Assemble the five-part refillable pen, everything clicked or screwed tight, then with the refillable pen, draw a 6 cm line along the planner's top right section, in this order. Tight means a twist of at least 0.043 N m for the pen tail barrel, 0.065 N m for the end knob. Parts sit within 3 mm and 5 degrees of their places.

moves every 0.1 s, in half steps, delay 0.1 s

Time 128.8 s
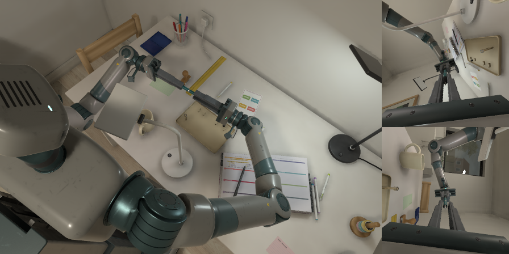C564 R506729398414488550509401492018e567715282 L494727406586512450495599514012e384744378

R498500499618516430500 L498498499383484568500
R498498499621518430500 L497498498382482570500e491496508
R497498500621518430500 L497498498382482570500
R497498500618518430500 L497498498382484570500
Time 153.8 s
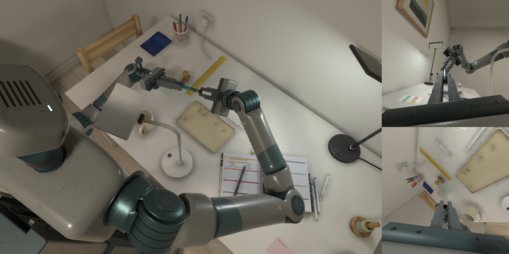C564 R514722397452566558473552419012e574705282 L494727406586474455450479416012e385748368

L501498498622462435500e538508477
L500496497622462435500
R496500499500500500514 L500496497614464439500
R496498499500500500512 L501496498582474457500
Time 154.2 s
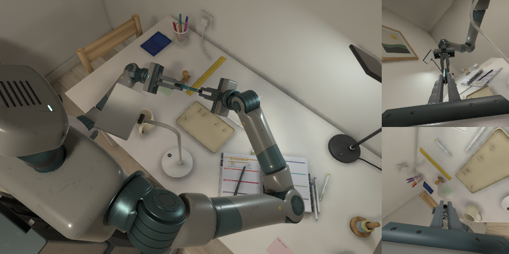C564 R514723397452566558473552419012e574705282 L494727406586474455476557421012e390750365

hold
L498498499513496493500
L498498499497502500500
R498498499509494502500 L498498499468510515500
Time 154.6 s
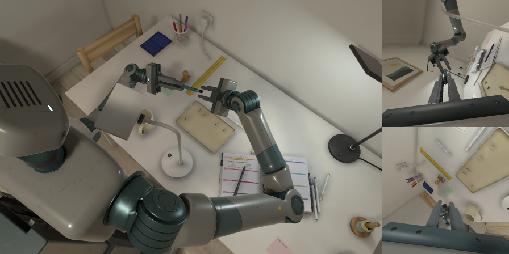C564 R514723397452566558473552419024e574705282 L494727406586474456497583445012e393750363

R498496499519488502500 L498498499436520533500e493496512
R498496499530482501500 L498500499413528546500
R497494500538480497500 L497498498405532550500
R494496501546476493500 L497498500404532552500
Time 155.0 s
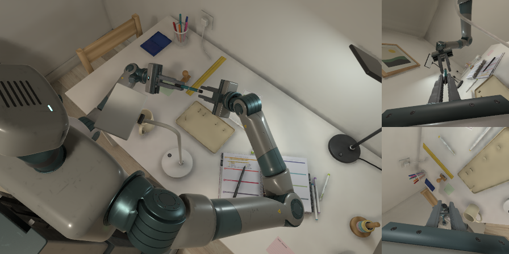C564 R514722397448560561477558422024e573707279 L495727406586474455479562424012e391750364

R496494502551474487500 L496498502404532552500
R496494502556470483500 L499498502404532552500e485492526
R499492502558470477500 L499498502404532552500
R497494500560468476500 L499496502407532551500
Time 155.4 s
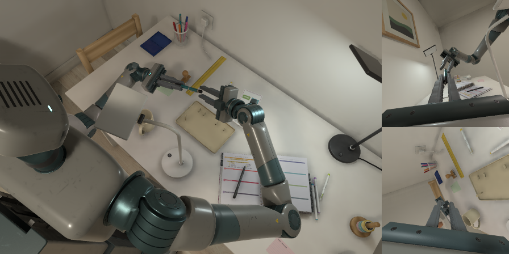C564 R513722397442545567492579440024e571711272 L494727406585474454453502412012e387748369

R497494500561468471500 L499496502411530549500
R494494501562468470500 L496496502413530549500
R496494502563468465500 L499498502415530547500
R494494501565466462500 L499498502413530549500
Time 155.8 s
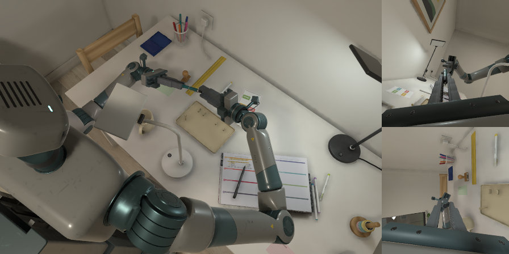C564 R513721398434531569515595472024e567717268 L495727407584473452446444437012e384747373

R494494501567464456500 L499498502413530549500e489486527
R494494501571464451500 L498496503411532552500
R494494501575464447500 L498496503408532552500
R496496499577462444500 L498496503407534554500
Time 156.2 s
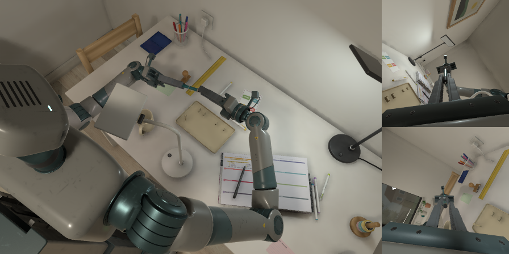C564 R513720398426521564539591515024e561723271 L495727407583473451461409486012e381744378

R496496499581462439500 L499496502406534556500
R496494499583462436500 L499496502407534557500
R496498499586464433500 L499496502407534557500
R496496499589466432500e483510538 L499496502410534557500e490480533
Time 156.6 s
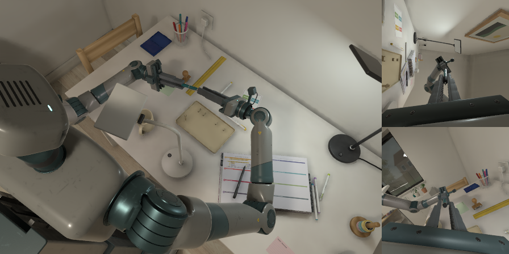C564 R512720398420519557557555562024e558726277 L495726408582472450495410544012e377741384

R497498498589468432500 L499498502411534555500
R497498498589470432500 L499498502412532553500
R497500498589470432500 L499496502415532553500
R496500499589470432500 L499496502417532551500
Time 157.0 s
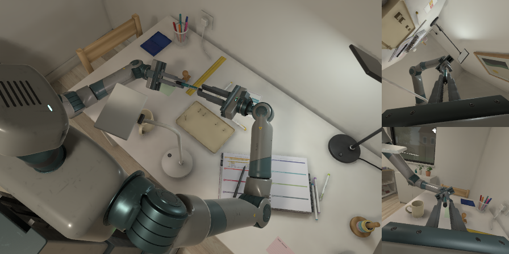C564 R512720398418523552551492585024e555727282 L495726409581471449532449580012e375737389

R497498500589472435500 L500496500419530551500
R498500499582474440500 L500498500427528547500
R498500499572478450494 L498498499438524540500
R498498499549484467500 L498498499459516526500
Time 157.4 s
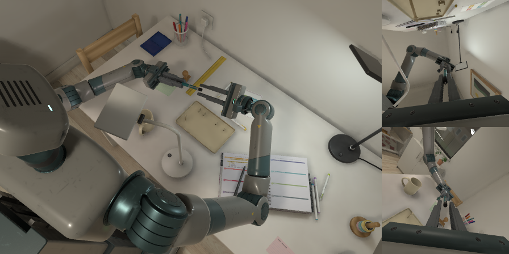C564 R512720398419528552523434571024e554728284 L495726409581471449555504584012e372733395

R498498499525492484494
hold
R498498499501500498496
hold
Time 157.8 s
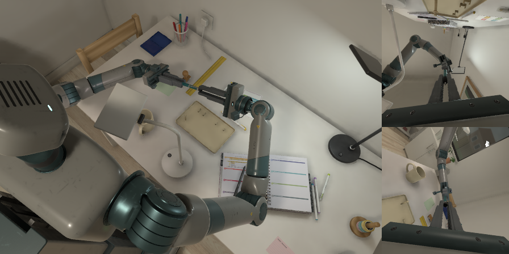C564 R512720398419528552508418556013e553729284 L495726409580471448559525577012e371731397

R498498499498500499496
L498498499
R500498497500500500500
R500498497500500500504
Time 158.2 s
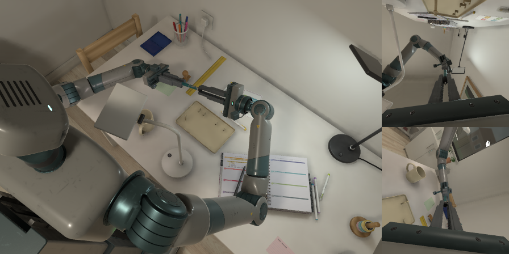C564 R512720398420529552507418557012e553729284 L495726409580471448559525577012e371731397

hold
hold
hold
R498498499464512523500 L498498499536486477500
R498498499427526547500 L498498499573474453500
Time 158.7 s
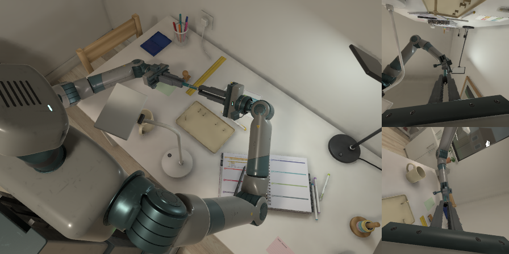C564 R512720398420529552507418557012e553729284 L495726409580471448559525577012e371731397

R500498497399536568500e512490497 L498498499601462432500
R500498497390540572500 L500498497610460428500
R498498496390540572500 L498498496610460428500
R498498499390538572500 L497498498610460428500e534528460
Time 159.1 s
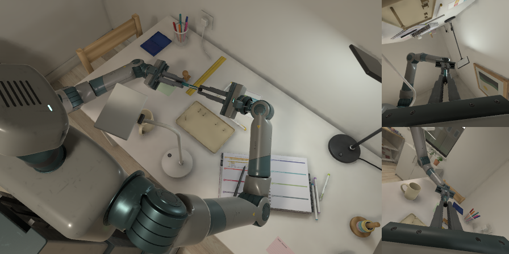C564 R512720398420528552540462583012e555727283 L495726409580471448543467584012e374735392

R498498499390538572500 L498500496608460427500
R498498499389538573500 L500500497608460427500
R500498497388540572500 L500500497608460427500
R500498497389540573500e519482495 L500498497611460427500
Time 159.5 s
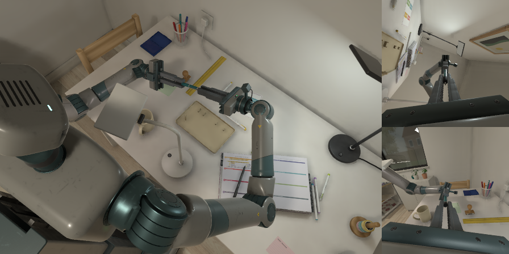C564 R512720398419529552559538571012e559724282 L495726409580471448499412548012e379740385

R498498499390540572500 L498498499611460427500
R498498499390540572500 L498498499611460427500
R498496499390538572500 L498498499610460428500
R498498499389538573500 L498498499610460428500
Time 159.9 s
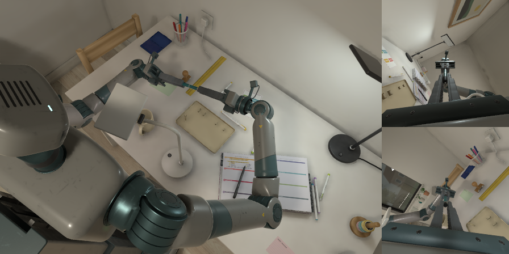C564 R512720398420528552541590514012e563720280 L495726409580471448455413480012e384743380

R498498499389538573500 L498498499610460428500e537510476
R498498499388540572500 L498498499611460427500
R498498499389540570500e521474499 L498498499611460427500
R500496497389538570500 L500498497611460427500
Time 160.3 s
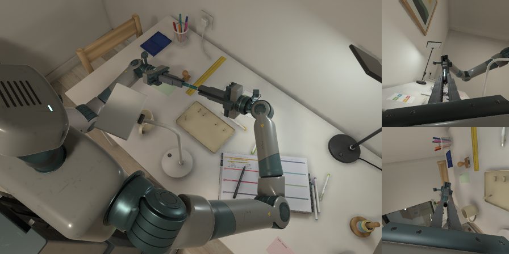C564 R512720398419528552496585447012e567715279 L495726409581471448441469426012e390745375

R498498499390538572500 L498498499610460428500
R498498499389540573500 L500498500610460428500
R498498499389540573500 L497496500611460430500e534502486
R497498498389540573500 L498496499612460428500
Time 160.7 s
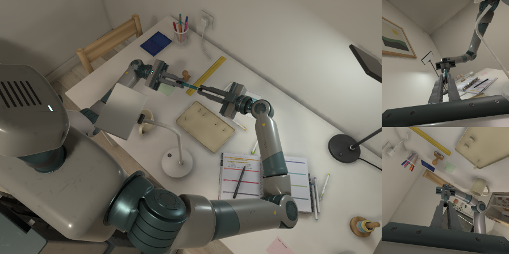C564 R512720398420528552454526415012e571710279 L495726409581471449464545418012e395746372

R497498498390538572500 L498496499612460428500
R497498498396536568515 L498498499604462432500
R498498499425524548506 L499498502574472451500
R498498499460512525500
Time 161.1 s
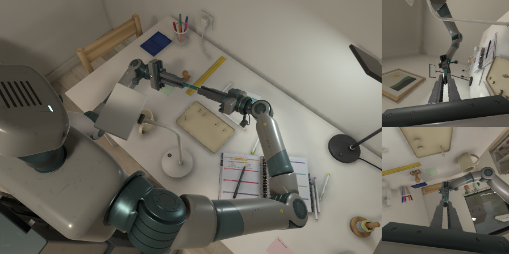C564 R512720398420528553441450437014e575704278 L495726409581471448509592463012e400747369

R498498499488502506494 L497498500
R497500498505498497500 L497496498496502502500
R497498498537486476500 L497496498464514523500
R497498498573474453500 L497498498429526546500e490496510
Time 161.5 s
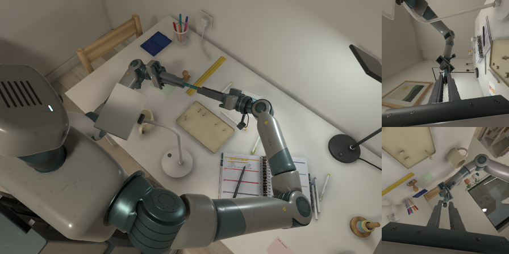C564 R512720398420529552444435449021e577702279 L495726409581471449521595479012e401747369

R497498500599466435500 L498500499402536563500
R497498500608462430500e472544503 L498500499392538570500
R497498500610462428497 L498498499390540572500
R497498498611460427500 L496498499390540572500
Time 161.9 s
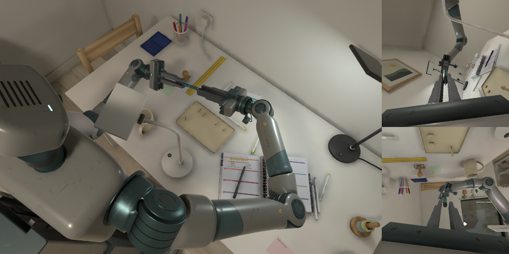C564 R512720398420528552443487419021e573707278 L496726409581471448485575435012e398747370

R496498499611460427500 L496496499389540570500
R498498499611460427500 L496498499389538570500e477492520
R497498500610462428500 L497498498389540570500
R498498499611462430500 L497500498390540572500
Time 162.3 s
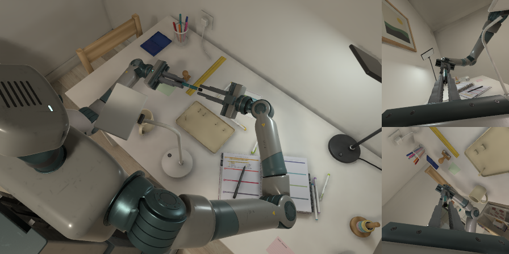C564 R512720398419529552473560425018e569713279 L495726409580471448448508415012e392746374

R498498499611460430500 L497498498390540572500
R498498499611460427500 L497498500390540572500
R497498500611460427500e473532512 L498496499390540572500e475490526
R496498499611462427500 L497498500390540572500
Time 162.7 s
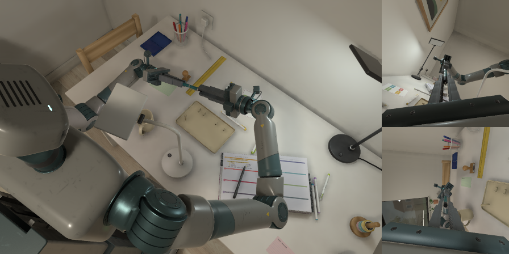C564 R512720398419529552520596479018e565718280 L495726409580471448443436449012e387744378

R497498498611460430500 L497498498390540572500
R498498499610460428500 L497496500389538573500
R498498499610460428500 L498498499389538573500
R497498500611462427500 L498498499390540572500
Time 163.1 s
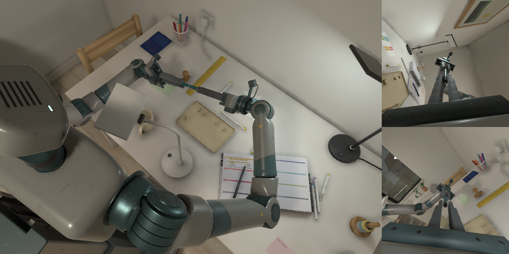C564 R512720398419529552554570546018e561723281 L495726409580471448475404515012e382742383

R497498500612460428500 L497498498390540572500e480478532
R498498499611460427500 L497498500390540572500
R498498499611460427500 L498496499390540572500
R498498499610460428500 L498498499390540572500
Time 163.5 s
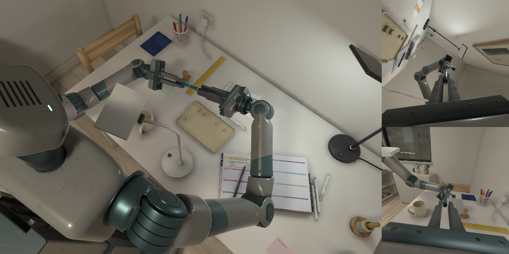C564 R512720398420529552554499584018e557726282 L495726409580471448522434572012e377738388

R497500498610460428500e476520514 L498498499390540572500
R498498499604462432500 L497498500396538568500
R497498498574474451500 L497498500426526549500
R498496499540486475500 L498498499460514525500
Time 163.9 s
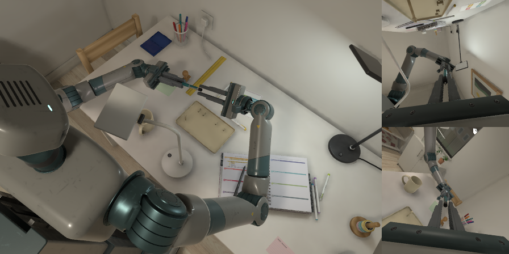C564 R512720398419529552520430569018e553729284 L495726409580471448555505583012e372733394

L500498497
R500498497501498498494 L500498497
hold
R500498497500500500496
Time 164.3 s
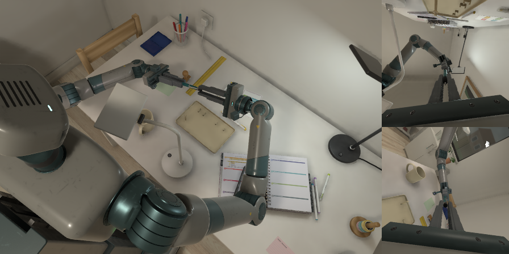C564 R512720398419528552507418556013e552729284 L495726409580470448559526577012e371732396

R498498499
R498498499500502500496
hold
R498498499500500500504
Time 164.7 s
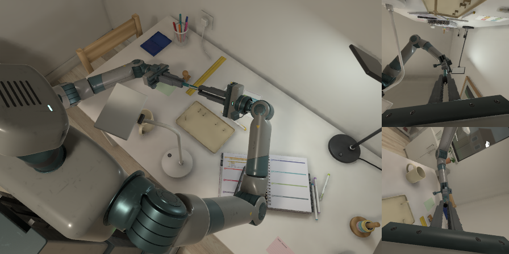C564 R512720398419528552507418556012e553729284 L495726409580471448559525577012e371732396

hold
hold
hold
R500498497464514523500 L498498499537488476500
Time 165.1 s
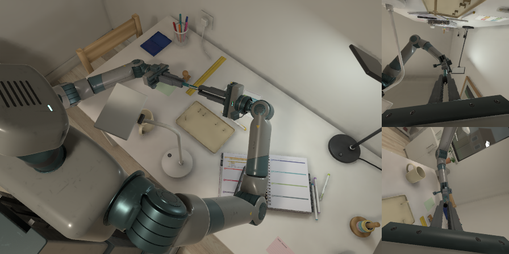C564 R512720398419528552507418557012e553729284 L495726409581471448559525577012e371732396

R500498497427526547500 L500498497573474453500
R500500497398536565500 L498498496601464432500
R500500497390538572500 L498498496607460429500
R500498497390540572500 L498498496608460427500e533532457
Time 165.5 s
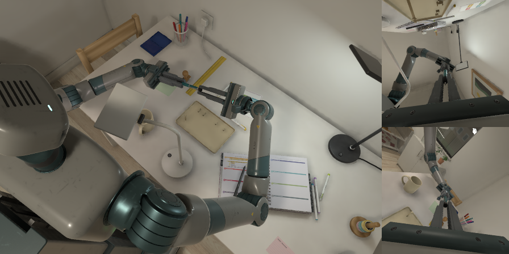C564 R512720398420528552530444577012e554728283 L495726409580471448550486585012e373734393

R498498499389540573500e515486497 L498498499608460427500
R498498499389540570500 L498498499609460425500
R500498500389538573500 L498498499609460425500
R498498499390538572500 L498498499609460425500
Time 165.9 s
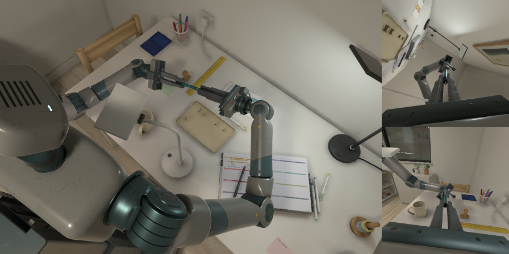C564 R512720398420528552558519579012e558725282 L495726409580471448511421561012e378739387

R500498497390538572500 L500498497608460427500
R500498497389540570500 L500498497608460427500
R500498497388540572500e520478498 L500498497608460427500
R498498499389540573500 L498498499611458427500
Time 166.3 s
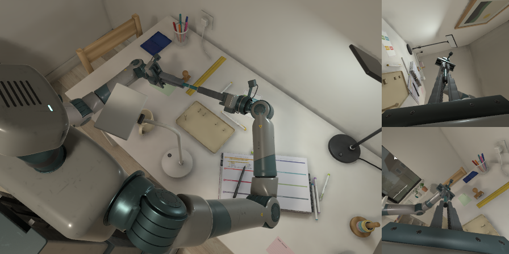C564 R512720398420528552549582531012e562721281 L495726409580471448465406498012e383743381

R497498498389540573500 L498498499611458427500e537512473
R497498498390538572500 L498498499611458427500
R498498499390538572500 L500498500610460428500
R498498499390538572500 L500498500610460428500
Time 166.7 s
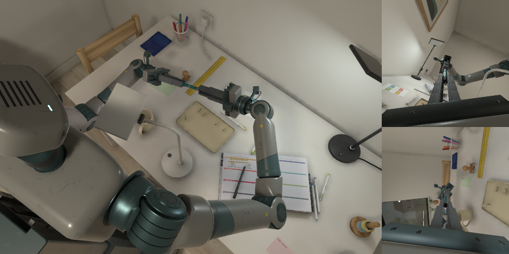C564 R512720398420528553508592462012e565718279 L495726409580471448441451436012e389745376

R498498499389538573500 L500498500610460428500e536506480
R497496498388538572500 L498498499610458428500
R497498498388538572500 L498498499610458428500
R498496499389540570500 L500498500611458427500
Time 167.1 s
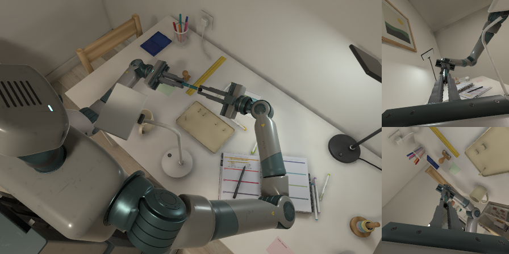C564 R512720398420528552462544418012e570712279 L495726409580471448455527415012e394746372

R498498499390540572500 L500498500612460428500
R498498499390540572500 L500496500612458428500e533498487
R497498498395536570500e516470505 L497496500604460432500
R497498498425526550500 L497496500574472451500
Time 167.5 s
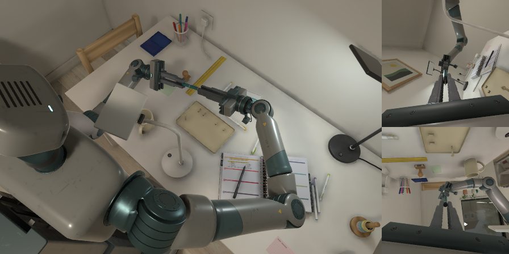C564 R512720398420529553440468426013e574705278 L496726409580471448498585448012e399747370

hold
L497498500513494493500
R498498499497500500500
hold
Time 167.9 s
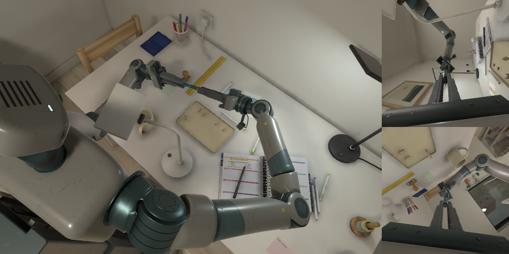C564 R512720398420528552444434449012e576703278 L496726409580471448521595479012e401747369

hold
R498498499500500500515
hold
hold
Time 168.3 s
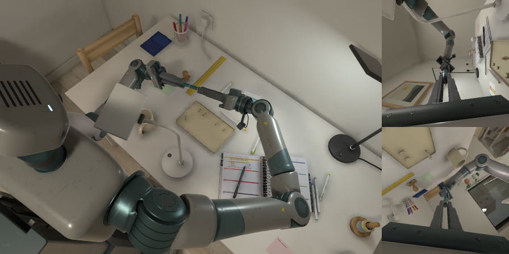C564 R512720398420528552444434450021e576703279 L496726409581471449522595480012e401747368

hold
R494498501502502501500
R481502508506516512500
R468508515510530523500
R456514521514544534500
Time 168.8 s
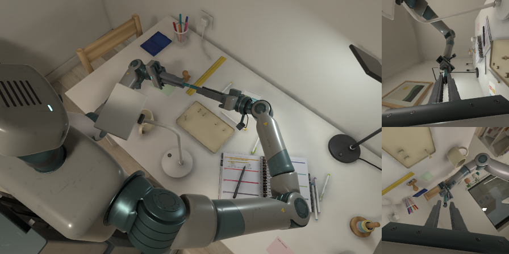C564 R511720399420527554444434450027e575704278 L495726409581471449521596480012e401747368

R453514524519550538500
R452514526519556540500
R455514525519556538500
R459512524517552534500
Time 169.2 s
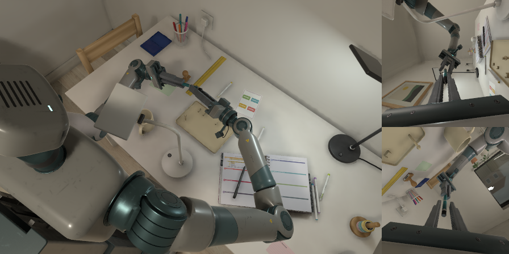C564 R504723403435505575446426459027e565719269 L495726409581471449521596480012e401747368

R468508518513544525495
R479506511508528516500
R489502504504514508478
hold
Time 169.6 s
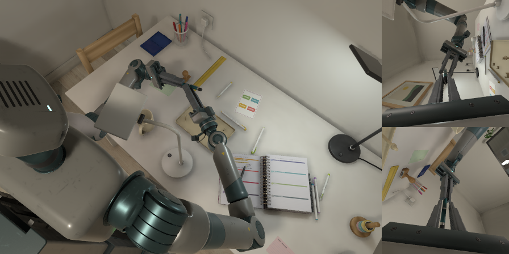C564 R498725406457490590449420467022e549734264 L495726409581471449522595480012e401747368

hold
L501498498
hold
hold
L501498498500498500528
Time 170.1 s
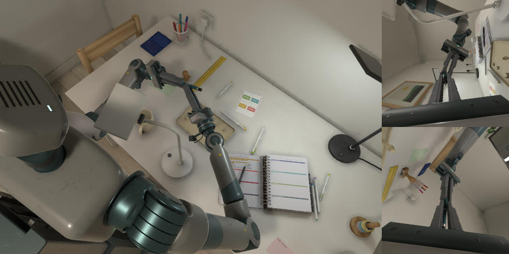C564 R498725407459489591450420467012e546736263 L495726409580471448521595479012e401747369

hold
hold
hold
R508494493 L486502505
